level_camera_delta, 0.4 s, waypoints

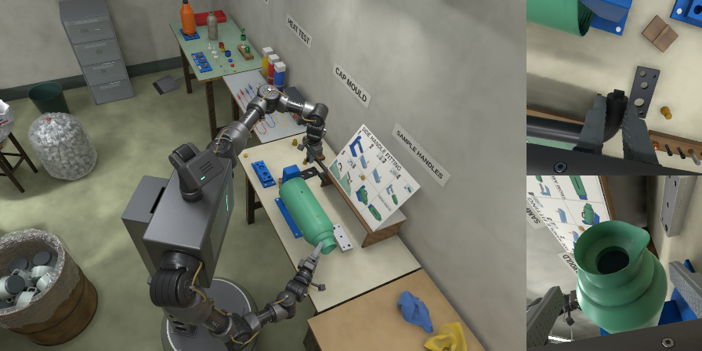R 282 1354 731, 52 0 85, 0 100 0, 110. L 271 1252 1190, 0 100 0, -44 0 90, 17. Base. Camera 1505, 2 76 65, 100 -3 0

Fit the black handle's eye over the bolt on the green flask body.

R463487420501500500500 L543481373492509451492
